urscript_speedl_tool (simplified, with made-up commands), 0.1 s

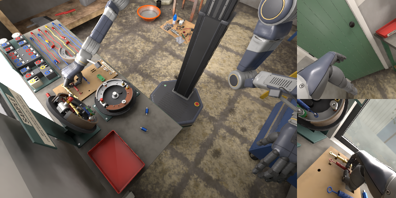R -390 633 416, -26 93 -27, -65 -37 -66, 0, tips 17 35 107, 19 55 108, 6 45 65, -10 43 57, -21 41 52. L 367 476 52, -17 96 -24, 56 29 77, 96, tips 15 12 123, 21 -106 124, 4 -106 125, -13 -107 122, -28 -104 102. Base. Camera 640, 2 88 48, 100 -2 0

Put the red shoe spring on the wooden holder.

right: speedl(in_tool([0.000, 0.000, 0.000, 0.00, 0.00, 0.00]), a=5)
right: rq_move(249)
right: set_thumb([0.000, -0.011, 0.001])
right: set_index([0.000, 0.010, 0.000])
right: set_middle([0.000, 0.000, 0.000])
right: set_ring([0.000, 0.000, 0.000])
right: set_little([0.000, 0.000, 0.000])
left: speedl(in_tool([0.000, 0.000, 0.000, 0.00, 0.00, 0.00]), a=5)
left: rq_move(0)
left: set_thumb([0.000, 0.000, 0.000])
left: set_index([0.000, 0.000, 0.000])
left: set_middle([0.000, 0.000, 0.000])
left: set_ring([0.000, 0.000, 0.000])
left: set_little([0.000, 0.000, 0.000])
set_base([0.000, 0.000, 0.00])
